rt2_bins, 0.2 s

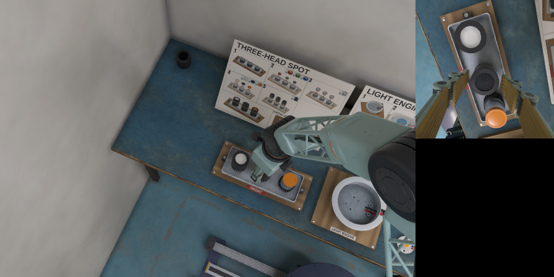R 519 -355 97, 0 0 -100, -42 -91 0, 72. Base. Camera 571 40 1412, 12 -30 -95, -92 -40 1

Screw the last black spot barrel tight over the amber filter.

0 130 127 139 128 128 142 150 128 128 128
